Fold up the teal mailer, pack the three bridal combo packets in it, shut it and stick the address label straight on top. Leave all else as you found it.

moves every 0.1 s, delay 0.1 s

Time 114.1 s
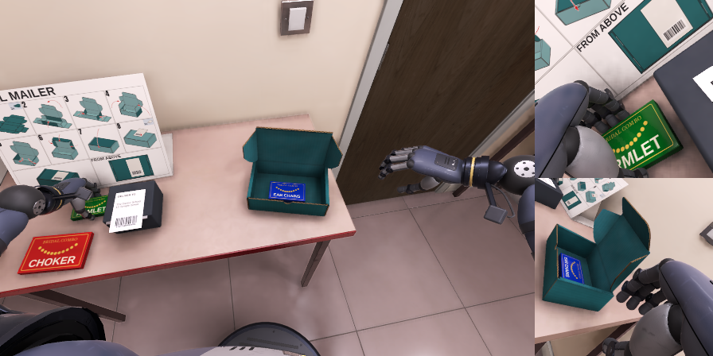C554 R575627341463590522422457546042t515518624i521576626m504575625r487576621l473578609e616605245 L376661345500600500519500402057t515490624i521419626m504418625r488419621l472410609e374593243 E509554

L501462500
L504446500
L517442500500501500500
L532449499501503500500
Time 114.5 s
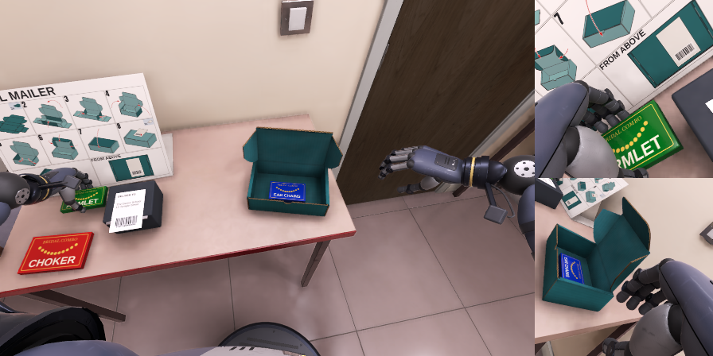C554 R575627341463591522422457546042t515518624i521576626m504575625r487576621l473578609e616605245 L376646344500600501520501402057t515490624i521419626m504418625r488419621l472410609e371587241 E509554

L547465499502504500500
L557480500502505500500
L563492500502506500500
L564498500502506500500e501503523
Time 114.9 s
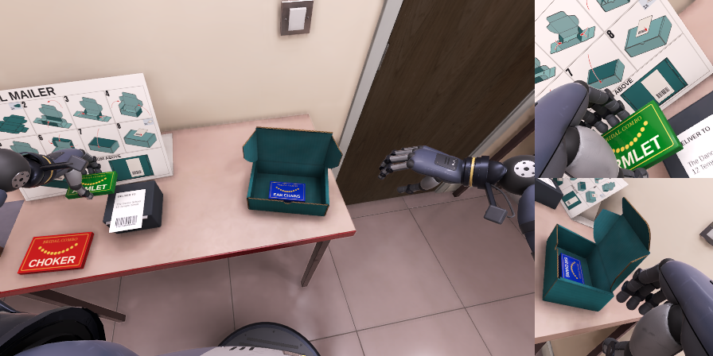C554 R575627342463590522422457546042t515518624i521576626m504575625r487576621l473578609e616605245 L391631344500600503515503401057t515490624i521419626m504418625r488419621l472410609e370585243 E509554

L565500499502506500500
L564500499503506500500
L564500500503505499500
L565500500502505499500
